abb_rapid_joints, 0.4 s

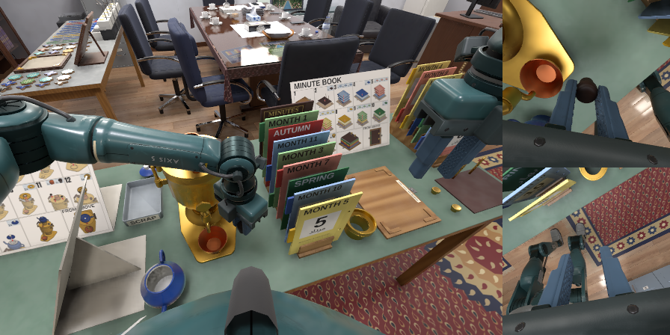R joints 101 65 -73 124 -71 109 -118, 341 -260 381, 0 0 -100, 1 -100 0, 32. L joints 87 19 -105 103 -97 74 -138, 393 22 143, 1 -1 -100, -69 -72 0, 23. Torso joints 479. Base. Head 0 45. Camera 111 0 610, 71 0 -70, 0 -100 0
T_ROB_R: MoveAbsJ [100.5,65.0,-73.4,123.9,-70.8,108.7,-117.6], vmax, fine, tool0;
T_ROB_R: g_MoveTo 32.3;
T_ROB_L: MoveAbsJ [86.7,18.9,-105.2,103.0,-97.4,74.2,-138.1], vmax, fine, tool0;
T_ROB_L: g_MoveTo 23.0;
Set_torso [479.1];
Set_base [0.0,0.0,0.0];
Set_head [0.0,44.7];

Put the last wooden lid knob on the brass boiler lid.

T_ROB_L: MoveAbsJ [94.6,30.8,-100.1,112.9,-89.7,80.8,-132.9], vmax, fine, tool0;
T_ROB_L: g_MoveTo 0.4;
Set_base [0.0,0.2,0.0];
Set_head [0.2,44.7];
